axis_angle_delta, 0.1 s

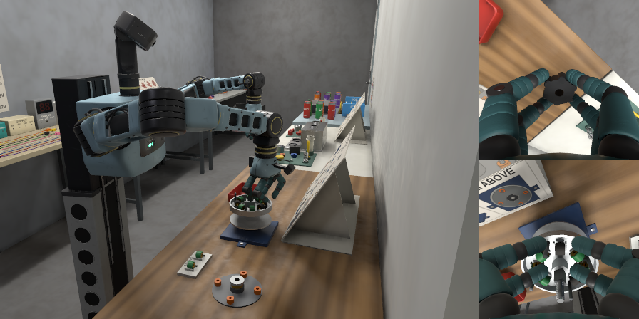R 492 -137 114, 0 0 -100, -53 -85 0, 23, tips 19 -19 109, 19 20 109, -19 20 109, -19 -20 109. L 397 368 183, 0 0 -100, -49 87 0, 18, tips 18 15 129, 19 -20 131, -19 -14 129, -19 20 131. Base. Camera 570 -1043 517, -15 94 -30, 99 16 0

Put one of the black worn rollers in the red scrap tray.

right position: 0.0 -0.2 -0.3; rotation: 0.62 -0.18 0.76 0.1; gripper: 1.3; thumb: 0.0 0.5 0.0; index: 0.0 -0.5 0.0; middle: 0.0 -0.5 0.0; ring: 0.0 0.5 0.0
left position: 0.0 0.0 0.0; gripper: 0.3; thumb: 0.0 -0.1 -0.1; index: 0.1 0.7 -0.2; middle: 0.1 0.2 -0.1; ring: 0.1 -0.9 -0.3
base: 0.0 0.0 0.0
